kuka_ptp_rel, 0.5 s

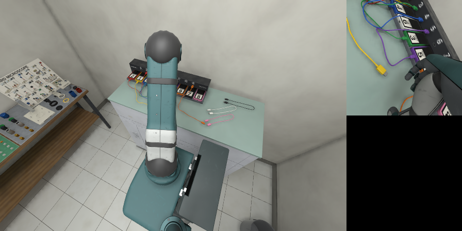R joints 70 31 125 -7 -11, 233 -442 68, -14 5 -99, 49 -86 -11, 42, tips 15 8 118, 15 86 118, 6 44 74. Torso joints 863. Base. Head -66 55. Camera -30 107 784, 23 -52 -82, -91 -41 0

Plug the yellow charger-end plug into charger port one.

PTP_REL {A1 -0.41, A2 0.19, A3 -0.23, A4 0.10, A5 0.27}
GRIP(42.0)
SET_base({forward 23.7, left 0.0, turn_left -0.05})
